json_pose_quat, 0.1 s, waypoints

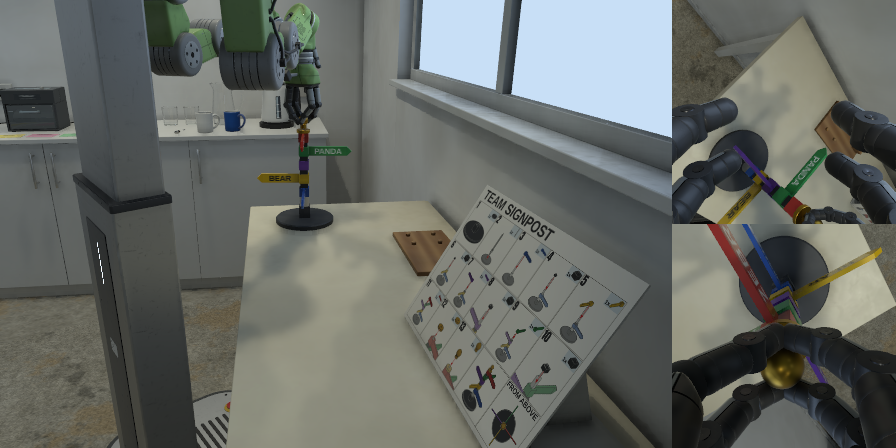R 434 158 301, 0 0 -100, -45 89 0, 0, tips 19 -5 145, 18 5 145, -18 4 145, -18 -5 146. L 582 351 409, 37 -46 -81, 24 -79 56, 55, tips 18 36 146, 18 -36 146, -18 -36 147, -18 36 146. Base. Camera -398 -1081 538, 57 75 -34, 79 -61 0
{"right": {"position": [0.434, 0.158, 0.301], "rotation": [0.003, 0.230, -0.973, 0.001], "gripper": 0.000, "thumb": [0.019, -0.005, 0.145], "index": [0.018, 0.005, 0.145], "middle": [-0.018, 0.004, 0.145], "ring": [-0.018, -0.005, 0.146]}, "left": {"position": [0.582, 0.351, 0.409], "rotation": [0.275, 0.935, 0.173, 0.145], "gripper": 0.055, "thumb": [0.018, 0.036, 0.146], "index": [0.018, -0.036, 0.146], "middle": [-0.018, -0.036, 0.147], "ring": [-0.018, 0.036, 0.146]}, "base": [0.000, 0.000, 0.000]}

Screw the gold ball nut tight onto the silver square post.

{"right": {"position": [0.434, 0.158, 0.303], "rotation": [0.004, -0.191, -0.982, 0.001], "thumb": [0.019, 0.020, 0.128], "index": [0.018, -0.032, 0.117], "middle": [-0.018, -0.033, 0.117], "ring": [-0.018, 0.032, 0.118]}, "left": {"position": [0.582, 0.350, 0.409], "rotation": [0.271, 0.936, 0.172, 0.145], "gripper": 0.056, "thumb": [0.018, 0.035, 0.146], "ring": [-0.018, 0.035, 0.147]}, "base": [0.000, -0.001, 0.000]}
